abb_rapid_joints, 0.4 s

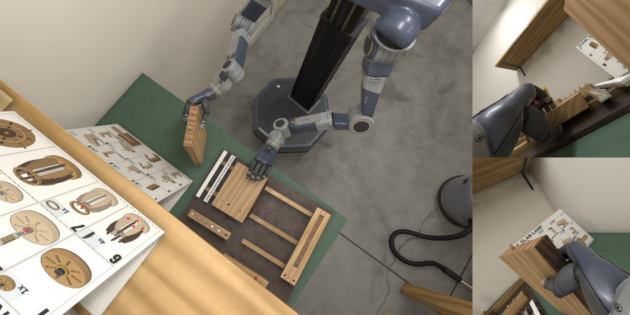R joints 36 25 -64 98 -27 -45 124, 630 -109 1068, 77 56 -32, 61 -79 7, 22, tips 15 25 125, 21 63 125, 4 62 125, -14 61 122, -28 59 109. L joints 41 27 -98 66 -82 -64 122, 600 147 896, 84 19 -50, -49 -11 -86, 33, tips 16 -17 124, 21 -65 125, 4 -65 125, -12 -63 122, -28 -62 109. Torso joints 657. Base. Camera 802 256 2103, -17 -16 -97, -68 73 0
T_ROB_R: MoveAbsJ [36.3,25.4,-63.6,97.7,-27.1,-45.4,124.1], vmax, fine, tool0;
T_ROB_R: g_MoveTo 21.7;
T_ROB_R: Set_thumb [14.8,25.5,124.5];
T_ROB_R: Set_index [20.8,62.5,125.5];
T_ROB_R: Set_middle [3.5,61.9,125.2];
T_ROB_R: Set_ring [-13.6,60.7,122.1];
T_ROB_R: Set_little [-28.4,58.9,109.0];
T_ROB_L: MoveAbsJ [40.7,27.2,-98.1,66.4,-81.9,-64.0,121.6], vmax, fine, tool0;
T_ROB_L: g_MoveTo 32.8;
T_ROB_L: Set_thumb [15.8,-17.3,124.1];
T_ROB_L: Set_index [21.1,-64.7,125.1];
T_ROB_L: Set_middle [3.8,-65.4,125.2];
T_ROB_L: Set_ring [-12.4,-62.6,122.0];
T_ROB_L: Set_little [-27.9,-61.6,109.0];
Set_torso [656.5];
Set_base [0.0,0.0,0.0];

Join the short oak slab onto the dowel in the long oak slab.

T_ROB_R: MoveAbsJ [36.1,25.6,-63.5,97.7,-26.9,-45.7,124.0], vmax, fine, tool0;
T_ROB_R: g_MoveTo 6.7;
T_ROB_R: Set_thumb [16.1,62.6,109.5];
T_ROB_R: Set_index [19.8,41.4,117.0];
T_ROB_R: Set_middle [4.4,52.6,121.2];
T_ROB_R: Set_ring [-12.2,55.6,120.5];
T_ROB_R: Set_little [-27.6,56.6,108.3];
T_ROB_L: MoveAbsJ [40.6,27.4,-97.8,66.5,-81.6,-63.8,121.5], vmax, fine, tool0;
T_ROB_L: g_MoveTo 13.7;
T_ROB_L: Set_thumb [19.8,-64.3,106.0];
T_ROB_L: Set_index [20.2,-38.1,115.3];
T_ROB_L: Set_middle [5.0,-50.9,119.3];
T_ROB_L: Set_ring [-11.5,-56.9,119.7];
T_ROB_L: Set_little [-27.8,-61.0,109.0];
Set_base [-0.2,-0.1,0.0];
